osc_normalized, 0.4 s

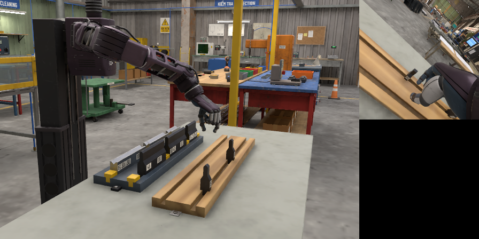R 530 -271 128, -1 1 -100, 96 -27 -1, 13, tips 12 21 104, 12 58 105, 6 36 62, -9 34 55, -18 33 49. Base. Camera 542 -1367 404, -10 97 -22, 99 11 2

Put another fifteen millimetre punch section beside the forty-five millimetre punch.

[0.389, -0.023, -0.060, 0.002, 0.008, -0.021, 0.68, 0.000, 0.000, 0.000, 0.000, 0.000, 0.000, 0.000, 0.000, 0.000, 0.000, 0.000, 0.000, 0.005, 0.000, 0.006, 0.000, 0.000, 0.000]
